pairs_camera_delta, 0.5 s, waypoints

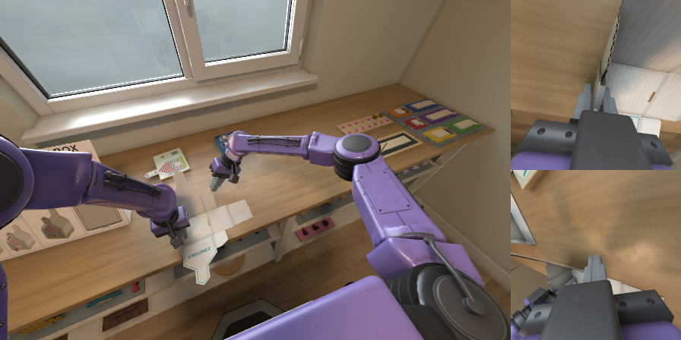R -157 64 714, -52 71 47, 75 13 64, 0. L -249 215 623, -1 66 75, 92 -29 27, 19. Base. Head -19 49. Camera 623, 0 -66 -75

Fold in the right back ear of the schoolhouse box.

R: position x=+16 y=-4 z=+12 rotation rx=-0.2 ry=+0.1 rz=-0.2 | L: position x=-1 y=+4 z=+6 rotation rx=-0.2 ry=-0.3 rz=+0.2 grip=+1 | base forward=+0 left=+0 turn_left=+0.0
